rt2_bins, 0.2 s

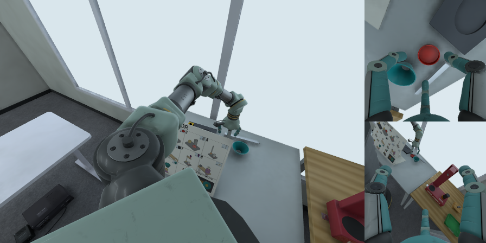R 361 -295 438, 39 82 -42, 89 -46 -5, 142, tips 0 -82 147, 71 41 147, -71 41 147. L 543 436 40, 0 -3 -100, -28 96 -3, 87, tips 0 52 147, 45 -25 147, -45 -26 147. Base. Head 63 44. Camera 62 73 686, 32 64 -70, 89 -45 0

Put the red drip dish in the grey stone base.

0 128 128 128 128 128 128 0 128 128 128 128 128 128 128 128 128 129 131 112 130 129 124 98 128 128 128 128 128 128 128 128 128 128 128 128 128 128
